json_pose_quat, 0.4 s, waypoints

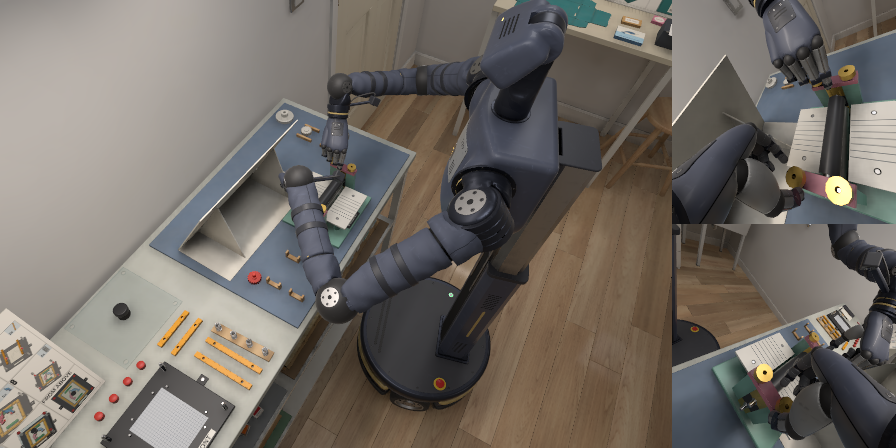R 428 -133 149, 0 -1 -100, -18 98 -1, 21, tips 13 21 125, 15 70 125, 6 43 74, -10 40 66, -22 39 60. L 501 30 148, 0 0 -100, -43 90 1, 24, tips 18 -18 125, 15 -69 126, 7 -43 74, -10 -40 66, -21 -39 59. Base. Camera 234 812 1194, 12 -56 -82, -97 -25 4
{"right": {"position": [0.428, -0.133, 0.149], "rotation": [0.002, -0.091, 0.996, -0.003], "gripper": 0.021, "thumb": [0.013, 0.021, 0.125], "index": [0.015, 0.070, 0.125], "middle": [0.006, 0.043, 0.074], "ring": [-0.010, 0.040, 0.066], "little": [-0.022, 0.039, 0.060]}, "left": {"position": [0.501, 0.030, 0.148], "rotation": [0.001, 0.220, -0.975, -0.002], "gripper": 0.024, "thumb": [0.018, -0.018, 0.125], "index": [0.015, -0.069, 0.126], "middle": [0.007, -0.043, 0.074], "ring": [-0.010, -0.040, 0.066], "little": [-0.021, -0.039, 0.059]}, "base": [0.000, 0.000, 0.000]}

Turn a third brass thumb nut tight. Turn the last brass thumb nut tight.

{"right": {"position": [0.459, -0.142, 0.149], "rotation": [0.001, -0.090, 0.996, -0.002], "gripper": 0.017, "thumb": [0.016, 0.024, 0.125], "index": [0.015, 0.069, 0.125], "little": [-0.022, 0.039, 0.059]}, "left": {"position": [0.489, 0.036, 0.149], "rotation": [0.000, 0.220, -0.976, 0.000], "gripper": 0.017, "thumb": [0.015, -0.024, 0.124], "index": [0.015, -0.070, 0.125], "middle": [0.007, -0.043, 0.073], "little": [-0.021, -0.040, 0.059]}}
